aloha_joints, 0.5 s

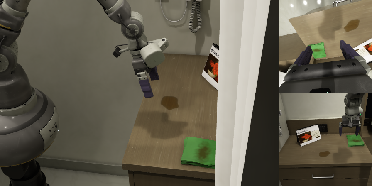R joints -23 26 -10 117 3 24 13, 495 105 1033, 23 0 -97, 1 100 0, 94. Torso joints 199. Camera 731 -1055 1836, -19 80 -58, 98 20 -5
[-0.398, 0.460, -0.178, 2.037, 0.047, 0.427, 0.221, 1.00, 0.199]

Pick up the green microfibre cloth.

[-0.116, 0.685, -0.077, 1.904, 0.048, 0.093, 0.043, 1.00, 0.199]
